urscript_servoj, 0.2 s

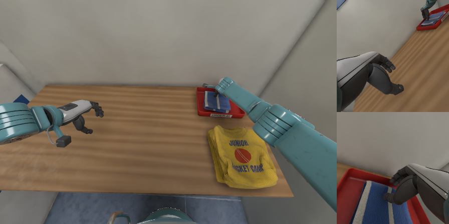R joints 67 13 -61 28 11 -40 75, 738 -288 45, 28 0 -96, 82 -52 24, 36, tips 16 22 124, 21 73 125, 4 72 125. L joints 44 80 -53 139 38 -54 55, 423 266 182, 16 -5 -99, -95 26 -17, 52, tips 15 -13 124, 21 -80 126, 4 -81 125. Torso joints 329. Base. Head 0 50. Camera 138 0 580, 64 0 -77, 0 -100 0
servoj([1.1713, 0.2193, -1.0719, 0.4936, 0.1962, -0.6916, 1.3107]) # right
rq_move(159) # right
set_thumb([0.016, 0.022, 0.124]) # right
set_index([0.021, 0.073, 0.125]) # right
set_middle([0.004, 0.072, 0.125]) # right
servoj([0.7739, 1.3907, -0.9187, 2.4233, 0.6564, -0.9510, 0.9533]) # left
rq_move(117) # left
set_thumb([0.015, -0.013, 0.124]) # left
set_index([0.021, -0.080, 0.126]) # left
set_middle([0.004, -0.081, 0.125]) # left
set_torso([0.329])
set_base([0.000, 0.000, 0.0000])
set_head([0.0001, 0.8732])

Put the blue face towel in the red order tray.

servoj([1.1759, 0.2182, -1.0701, 0.4886, 0.2001, -0.6911, 1.3045]) # right
rq_move(165) # right
set_thumb([0.015, 0.022, 0.125]) # right
set_index([0.020, 0.072, 0.126]) # right
set_middle([0.004, 0.071, 0.126]) # right
rq_move(116) # left
set_thumb([0.015, -0.013, 0.125]) # left
